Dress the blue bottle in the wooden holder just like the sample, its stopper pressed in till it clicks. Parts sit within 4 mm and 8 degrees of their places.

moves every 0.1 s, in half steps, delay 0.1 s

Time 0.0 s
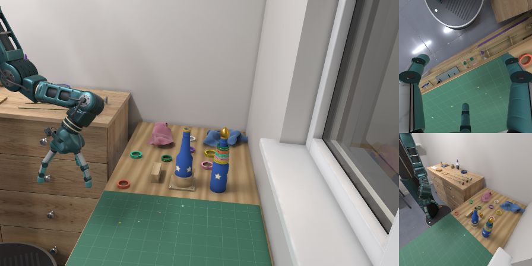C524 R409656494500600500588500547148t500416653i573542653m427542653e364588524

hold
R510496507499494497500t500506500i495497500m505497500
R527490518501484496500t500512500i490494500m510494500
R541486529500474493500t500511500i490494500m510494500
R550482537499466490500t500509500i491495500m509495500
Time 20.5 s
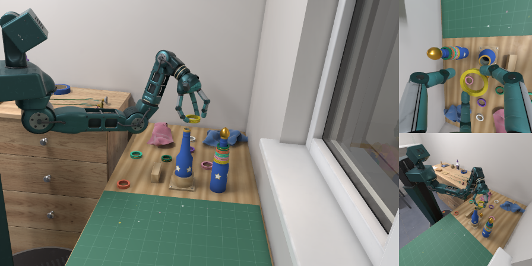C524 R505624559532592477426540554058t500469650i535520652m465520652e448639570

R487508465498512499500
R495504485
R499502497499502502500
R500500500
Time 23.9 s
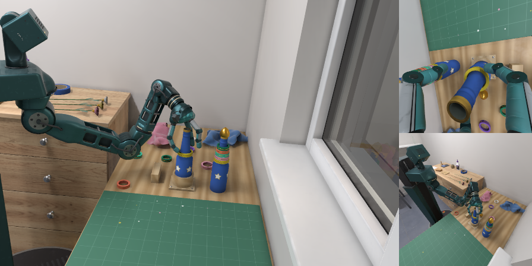C524 R502646553532591473430541559080t500452653i542524653m458524653e444657567

R501398510501498503500
R504410527503492507500
R513430549503486514500
R521466566502480518500
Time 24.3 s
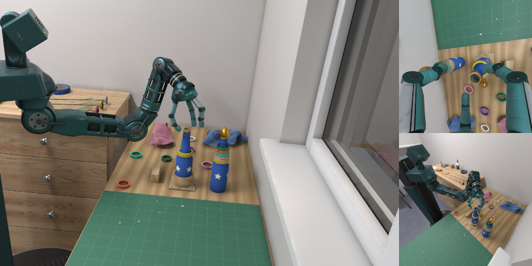C524 R503626557529593475426538556080t500452653i542524653m458524653e448636571

R525510574504474519500
R528546574507472519500
R532568569507472519500
R533580560508472517500
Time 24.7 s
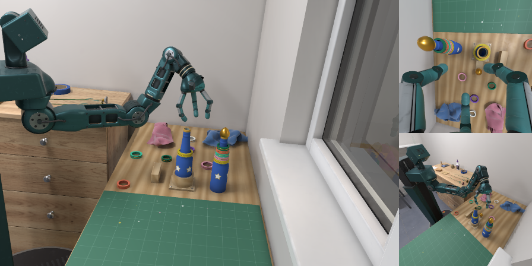C524 R508629573518597482412524542080t500452653i542524653m458524653e448631573

R531586554507472514500
R531588547507472512500
R531592544507472512500
R532596538508472510500
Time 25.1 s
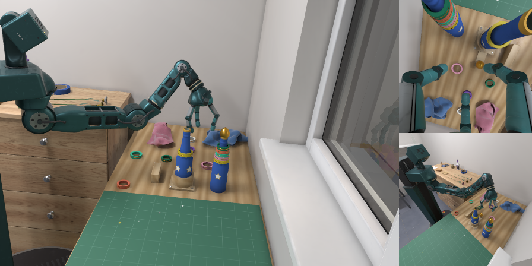C524 R515647584509599489403512523080t500452653i542524653m458524653e447636573

R532598535509472508500
R532598531509474508500
R531596525509474508500
R527586520508476505500
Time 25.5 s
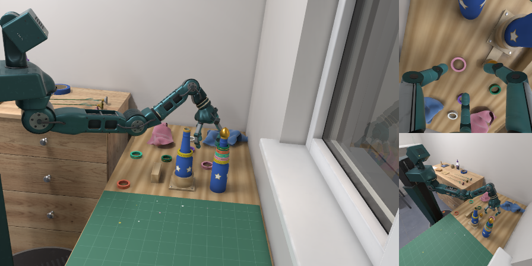C524 R522670592502600496400502501080t500452653i542524653m458524653e448640570

R521570516507480504500
R513548509506488502500
R509522504503494499500
R504508501
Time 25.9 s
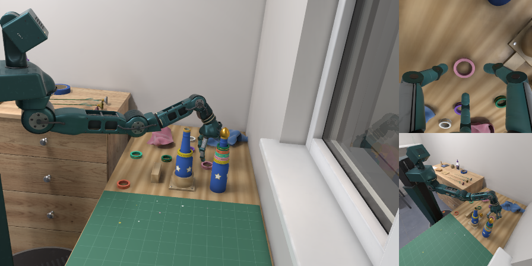C524 R525681595499600499400499491080t500452653i542524653m458524653e449640569

hold
R500502500
hold
hold
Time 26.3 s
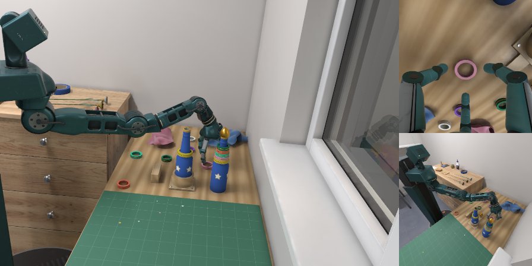C524 R525681595500600499400500491080t500452653i542524653m458524653e449640569

R500526500503500499500t500505500i496497500m504497500
R498550499
R498548499i496497500m504498500
R500530500t500506499i493496499m507496499
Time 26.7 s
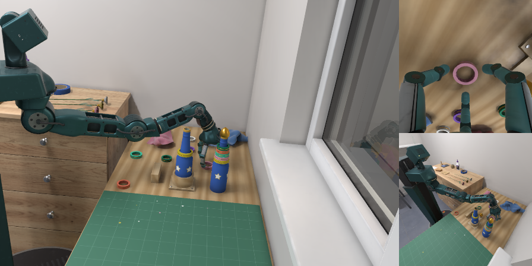C524 R525689595500600500400500491072t500457653i539522653m462522653e448645568

R500518500t500501500i499499500m501499500
R500510500t500499500
hold
hold
hold
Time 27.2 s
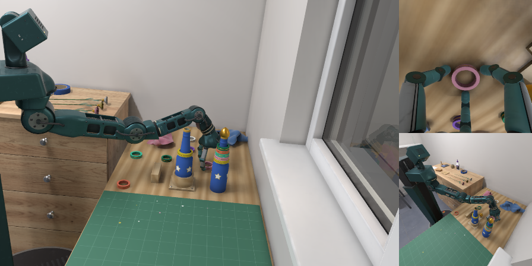C524 R525691595500600500400500491067t500457653i536521652m464521652e448646568

R500504500t500503500i498499500m502499500
Rt500505500i496498500m504498500
Rt500505500
Rt500506500i496498500m504497500
Rt500505500i496498500m504497500
Ri496498500m504497500
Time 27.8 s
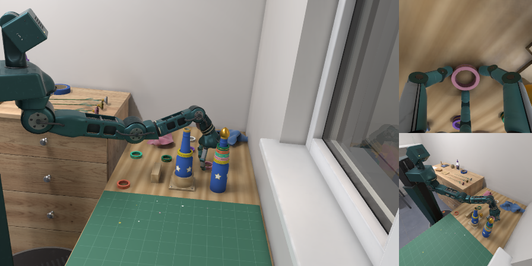C524 R525691595500600500400500491058t500464653i533519652m467519652e448646568

Ri498499500m502499500
Rt500506498i494496498m506496498
Rt500509497i489494497m511494497
Rt500510497i487493496m513493496
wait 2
R500502500i489494497
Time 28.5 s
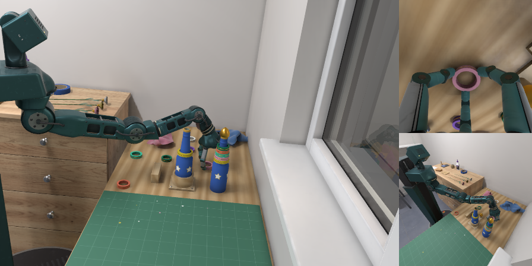C524 R525691595500600500400500491050t500468652i530517652m470517652e448646568

R500496500t500508498m511494497e498494499
R500486500e500484500
R502474501t500507498m510494497e500474500
R500464500i490495497e500468500
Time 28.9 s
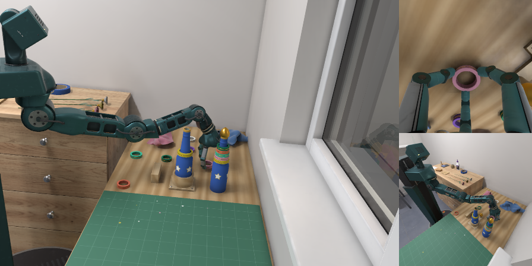C524 R525689595500600500400500491051t500468652i530517652m470517652e447643568

R500456500t500506498i491495497m509495497e500460500
R500450500i492495498e500456500
R500452500m508496498e500458500
R500462500e500462500
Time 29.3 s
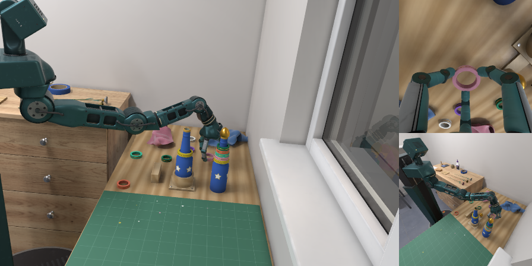C524 R525677595500600500400500491051t500468652i530517652m470517652e448634568

R500462500e500462500
R500462500e500462500
R500464500e500464500
R500466500e500464500
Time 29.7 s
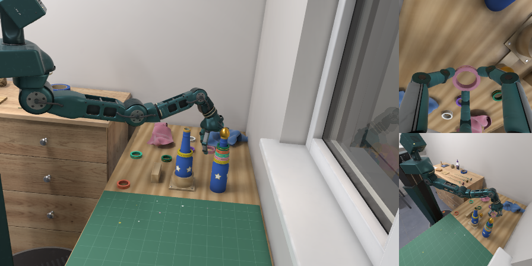C524 R525670595500600500400500491051t500468652i530517652m470517652e448626568

R500466500e500464500
R500462500e500464500
R500462500e500464500
R500466500e500466500
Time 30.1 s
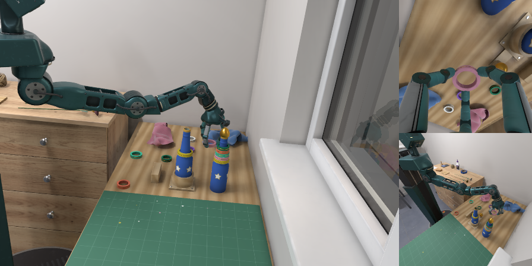C524 R525661595500600500400500491051t500468652i530517652m470517652e448618568

R500470500e500468500
R500466500m509496497e500466500
R500462500m509496497e500464500
R500464500e500466500
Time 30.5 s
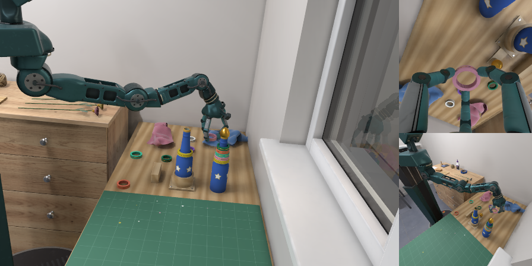C524 R525655595500600500400500491051t500468652i530517652m470517652e448610568

R500470500e500468500
R500468500e500468500
R500468500e500468500
R500466500e500468500
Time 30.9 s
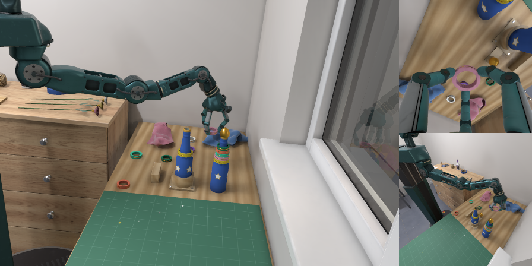C524 R525647595500600500400500491051t500468652i530517652m470517652e448603568

R499468502e500468500
R499468502e500468500
R500468500e498468499
R500468500e498466499
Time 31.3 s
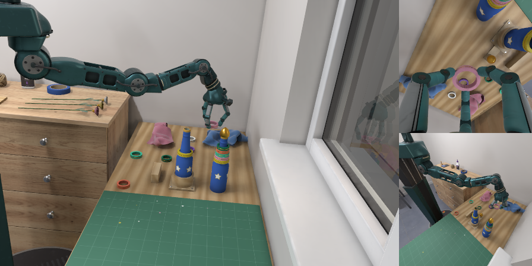C524 R525641595500600500400500491051t500468652i530517652m470517652e448596568

R500464500e500462500
R498460499e500462500
R500458500e500460500
R500464500e500462500
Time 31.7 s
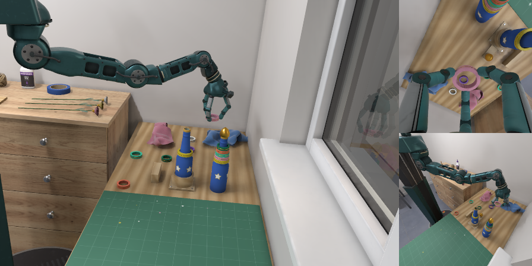C524 R525632595500600500400500491051t500468652i530517652m470517652e448588568

R500466500i490495497m509496497e500464500
R500466500i490495497m509496497e500466500
R500470500i490495497m509496497e498468499
R500480500i490495497m510496497e498474499
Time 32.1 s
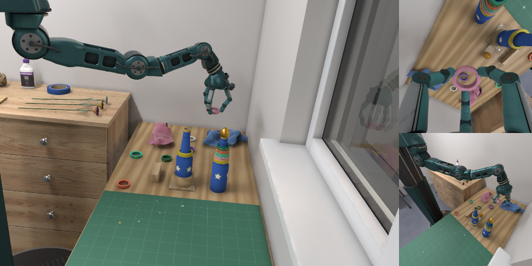C524 R525625595500600500400500491051t500468652i530517652m470517652e448580568

R500492500t500507498i490495497m510496497e498486499
Ri490495497m510496497
Ri490495497m510496497
R500498500i490495497m510496497
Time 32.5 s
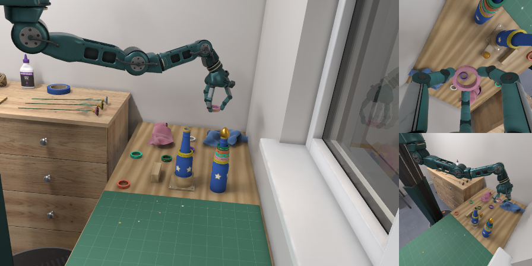C524 R525624595500600500400500491051t500468652i530517652m470517652e447579568

Ri490495497m510496497
Ri490495497m510496497
R489498483500502500500i490495497m510496497
R472498455500508500500i490495497m510496497
R457500434500514500500i490495497m510496498
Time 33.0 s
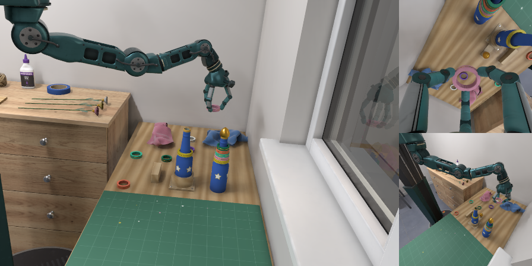C524 R523624592500600500400500492051t500468652i530517652m470517652e446586566

R447500420500518500500i490495497m510496498
R443500415499518502500i490495497m510496497
R444500413499518502500t500506498i490495497m510496497
R445504416499518502500i491496497m509497497
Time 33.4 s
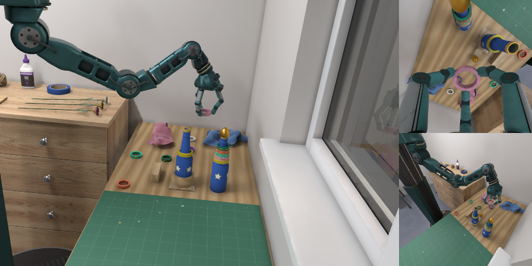C524 R512624575501600501400501505051t500468652i530517652m470517652e440603557

R447512417498518503500i491496497m509497497
R453516426498516503500i491496497m509497497
R462516444499512502500i490495497m510496497
R477512466499508502500t500507498i489495497m511496497
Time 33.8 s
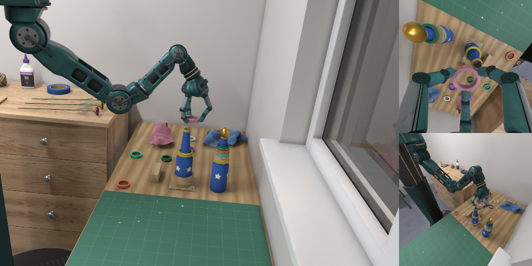C524 R501626559501600500401501517051t500468652i530517652m470517652e434613550

R489506483t500508498i488494497m512495497
R497502493i488494497m512495497
Ri489495497m511495497
Rt500507498i489495497m511496497
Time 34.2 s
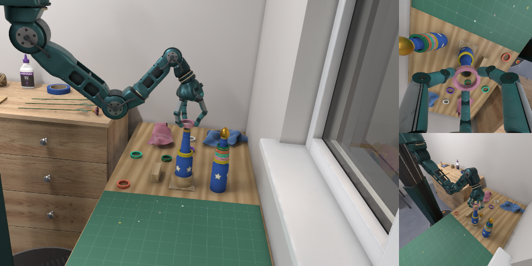C524 R499628555500600500402500520050t500468652i530517652m470517652e434614549

R500498500t500506498i490496497m509497497
Ri491496498m509497498
Rt500505499i492496498m508497498
R500502500i492497498m508497498
R500512500i492496498m508497498
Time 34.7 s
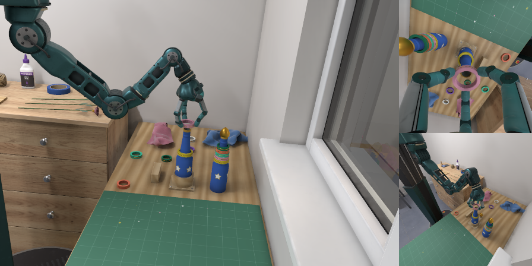C524 R499628555500600500402500519051t500468652i530517652m470517652e434614549

R502524501502500501500i492497497m508498498
R502532501t500504499i493497498m507498499
R500536500i493497498m506498499
R500546500i494497498m507498498
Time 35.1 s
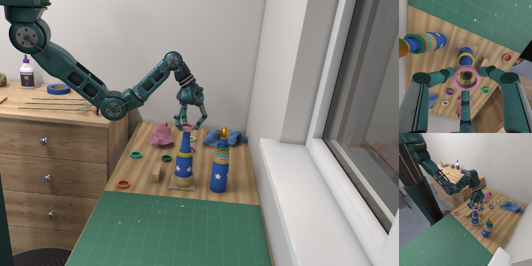C524 R499633555500600500402500519051t500468653i530517652m470517652e431617548

R500556500i494498498m507498498
R498568499t500503499i494498499m506498499
R500572500i493497498m506498498
R500560500t500504498i493497498m507498498
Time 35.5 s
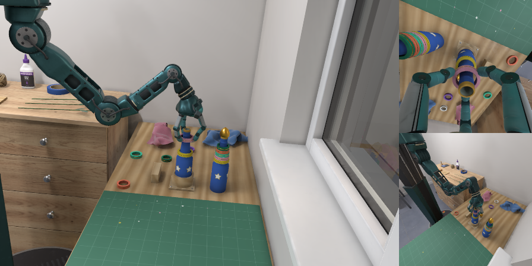C524 R499648555499600500402499519052t500468653i530517652m470517652e426622547

R500542500i493497498m507498498
R500524500t500506498i491496498m509497498
R500510500t500508498i489495497m511496497
Rt500509498i488494496m512495496
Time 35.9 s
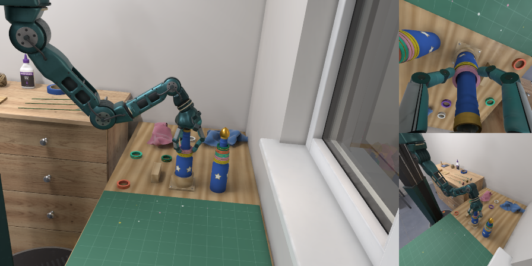C524 R499654555500600500402500519051t500468652i530517652m470517652e424624547

Ri487494496m513495496
Ri488494496m512495496
Rt500507498i489495497m511496497
Rt500505499i492496498m508497498
Rt500502499i497499499m503499499
Rt500499500i501500500m499500500
Rt500499500
Rt500498500i501501500m499501500
Rt500498500i502501500m498501500
Rt500493500i505503500m495503500
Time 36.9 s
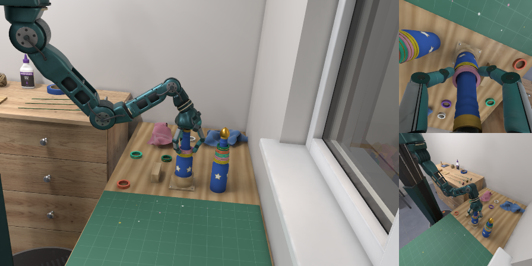C524 R499654555500600500402500520057t500465652i533519652m468519652e423624547

hold
Ri502501500m497501500
Rt500498500
R500496500
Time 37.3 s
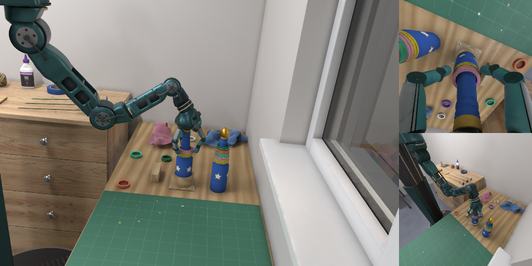C524 R499654555500600500402500520065t500459652i536521652m464521652e423624547

R500474500
R500448500
R499422502
R496404502
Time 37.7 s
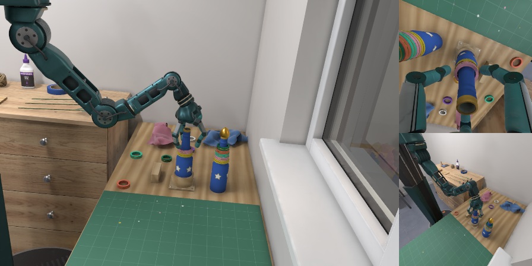C524 R499644555500600500402500520066t500459652i535520652m464521652e427621547

R486398515
R471410529
R449454548499502502500
R432504563
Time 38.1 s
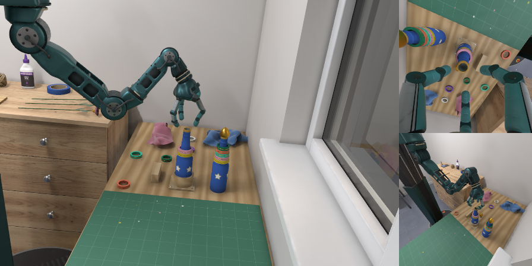C524 R493627561500600500402500520066t500459652i535520652m464521652e431616552

R427540567
R431556565
R434566560
R437570556
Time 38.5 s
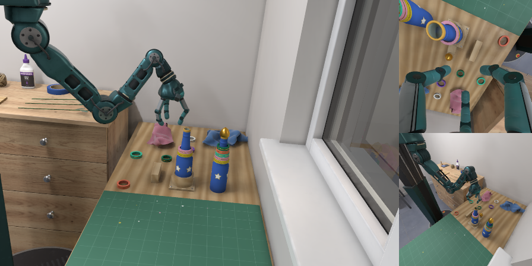C524 R476640577500600500402500520066t500459652i535520652m464521652e418626558

R440572554
R439574556
R440576554
R440576554
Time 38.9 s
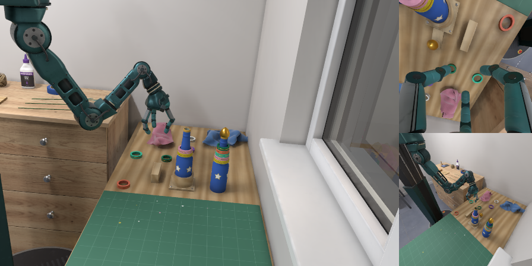C524 R465654587500600500402500521066t500459652i535520652m464521652e403634559

R443576554
R443576554
R443576554
R447574551
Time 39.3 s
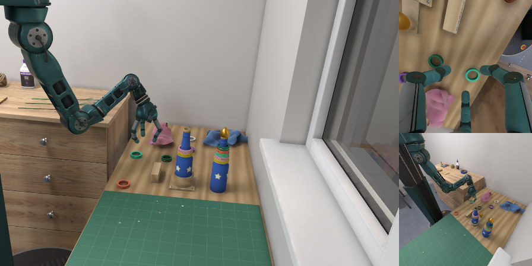C524 R452671599500600500402500520066t500459652i535520652m464521652e392637559

R458560542
R469544532
R481526518
R493510507
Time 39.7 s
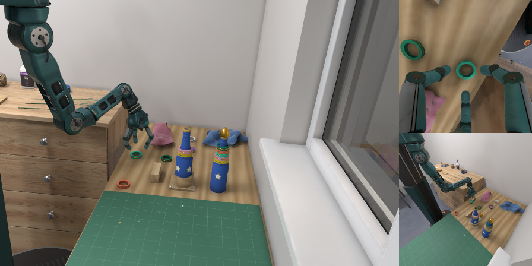C524 R445681606500600500402500520066t500459652i535520652m464521652e388638559

R499502502
hold
hold
R500526500
R502550501
